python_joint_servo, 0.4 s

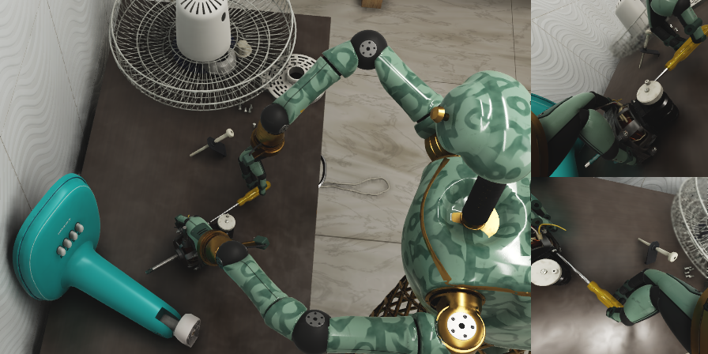R joints 120 39 42 96 108 52 -87, 426 -169 49, -26 50 -83, 62 -57 -54, 10, tips 12 27 104, 17 50 106, 3 50 105. L joints 91 10 73 62 92 29 -172, 531 -36 48, 13 -11 -99, -68 72 -17, 71, tips 3 1 103, 19 -84 106, 4 -81 105. Torso joints 569. Camera 373 714 1615, 2 -50 -86, -100 -9 3
right.servo_j([2.102, 0.680, 0.726, 1.674, 1.889, 0.911, -1.526])
right.gripper.move(0.010)
right.move_thumb(0.012, 0.027, 0.104)
right.move_index(0.017, 0.050, 0.106)
right.move_middle(0.003, 0.050, 0.105)
left.servo_j([1.595, 0.178, 1.267, 1.077, 1.604, 0.506, -2.999])
left.gripper.move(0.071)
left.move_thumb(0.003, 0.001, 0.103)
left.move_index(0.019, -0.084, 0.106)
left.move_middle(0.004, -0.081, 0.105)
torso.move(0.569)

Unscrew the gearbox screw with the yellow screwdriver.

right.servo_j([2.270, 0.307, 0.528, 2.116, 1.122, 1.020, -0.504])
right.gripper.move(0.001)
right.move_thumb(0.015, 0.043, 0.098)
right.move_index(0.017, 0.038, 0.101)
right.move_middle(0.004, 0.044, 0.103)
left.servo_j([1.584, 0.175, 1.266, 1.074, 1.601, 0.494, -3.004])
left.gripper.move(0.056)
left.move_thumb(0.015, -0.047, 0.094)
left.move_index(0.017, -0.054, 0.107)
left.move_middle(0.003, -0.064, 0.104)
